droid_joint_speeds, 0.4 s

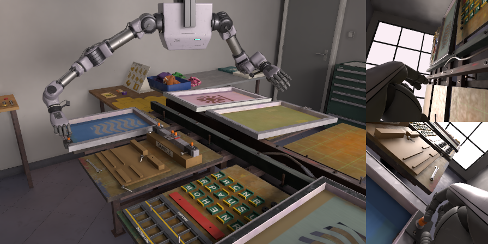R joints -8 61 42 119 -59 -94, 255 -704 55, 1 0 -100, 91 43 1, 7, tips 15 31 108, 22 62 111, 5 43 74, -11 40 66, -27 37 59. L joints -24 35 132 -11 -51 4, 427 412 281, 42 53 -74, -90 36 -26, 96, tips 15 12 123, 26 -105 124, 5 -106 125, -16 -106 122, -40 -102 103. Torso joints 706. Base. Camera 1719 -449 668, -90 23 -36, 25 97 0

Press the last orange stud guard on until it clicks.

[-0.08, 0.07, 0.08, 0.08, 0.02, 0.04, 0.88, 0.000, 0.000, 0.000, 0.000, 0.000, 0.000, 0.000, 0.000, 0.000, 0.000, 0.000, 0.000, 0.000, 0.000, 0.000, 0.00, -0.02, 0.00, 0.00, 0.00, -0.01, 0.00, 0.000, 0.000, 0.000, 0.000, 0.000, 0.000, 0.000, 0.000, 0.000, 0.000, 0.000, 0.000, 0.000, 0.000, 0.000, 0.001, 0.000, 0.000, 0.000]
